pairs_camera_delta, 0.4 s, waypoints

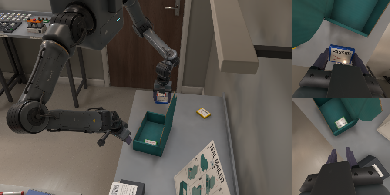R -95 193 1292, 26 49 83, 79 40 -48, 32. L 93 9 1618, 0 77 64, -99 -8 10, 73. Base. Camera 1169, 0 -77 -64

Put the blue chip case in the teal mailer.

R: position x=+0 y=+0 z=+0 rotation rx=+0.1 ry=+0.0 rz=+0.1 | L: position x=-45 y=+99 z=-119 rotation rx=-0.1 ry=+6.3 rz=+5.6 grip=-2 | base forward=+0 left=+0 turn_left=+0.0
